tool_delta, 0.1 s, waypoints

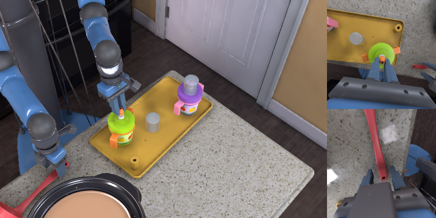R -303 1120 675, 0 100 0, -82 0 57, 50. L -102 995 829, 11 99 -11, -68 0 -73, 16. Base. Camera 1157, 3 77 64, 100 -4 0

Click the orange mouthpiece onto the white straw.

R500500500501501500500 L498500515500500499484 B500500500
